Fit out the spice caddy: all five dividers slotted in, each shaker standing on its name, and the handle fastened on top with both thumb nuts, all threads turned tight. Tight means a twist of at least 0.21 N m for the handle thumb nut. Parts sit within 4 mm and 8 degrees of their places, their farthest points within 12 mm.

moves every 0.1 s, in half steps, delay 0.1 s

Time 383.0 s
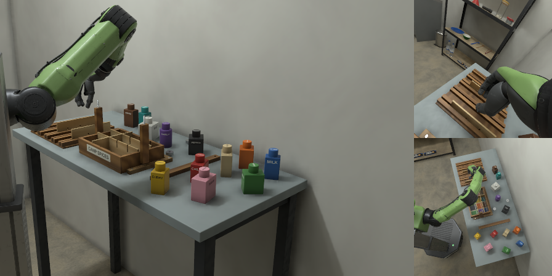C518 R391600650490599492417497556021t515529624i523564626m506565626r490540566e437523580

R512508507494508503500
R522516510490512506500
R526524511489516507500
R524538510490516506500
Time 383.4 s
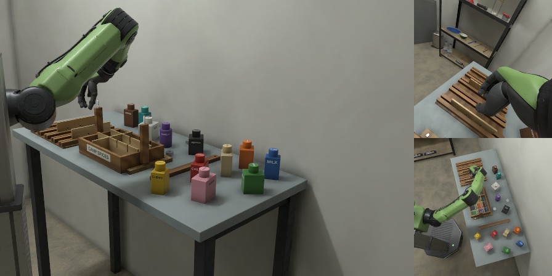C518 R394602651487598488421497561021t515529624i523564626m506565626r490540566e438525581

R519550507492514502500
R510550503496510500500
R503538502501506498500
R500520500
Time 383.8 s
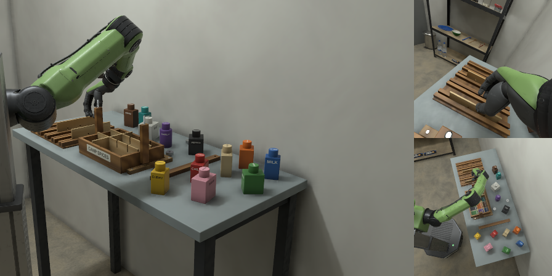C518 R398611652484597484427499568021t515529624i523564626m506565626r490540566e441530583

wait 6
R498500499
hold
hold
hold
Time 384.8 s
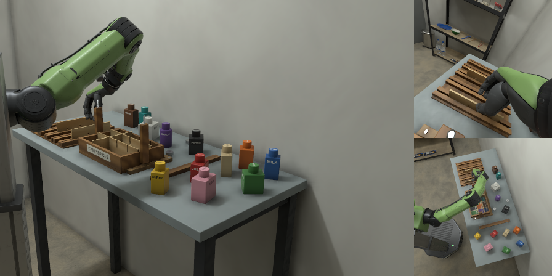C518 R398613652485598485427499569021t515529624i523564626m506565626r490540566e441531584

R498514499501502498500
R497528501502504497500
R498538499503504495500
R498536499503504495500
R498532499503504495500
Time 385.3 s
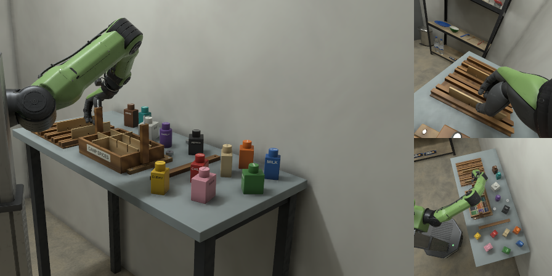C518 R397618652486598487429499570021t515529624i523564626m506565626r490540566e440532585

R498524499
R500512500
R500504500
R500500500500500500500
